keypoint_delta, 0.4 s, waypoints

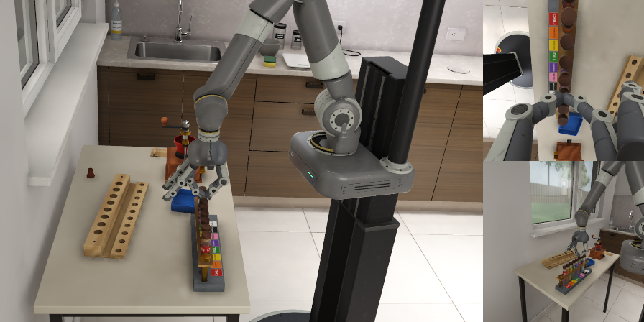R -29 874 1494, 0 100 0, -100 0 -10, 0, tips 0 -11 174, 30 109 170, 0 6 176, -30 111 169. Base. Camera 1059, 4 45 89, 100 -9 0

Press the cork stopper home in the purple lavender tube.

R499498498t500504500i500515488m500492498r500513489 B500500500
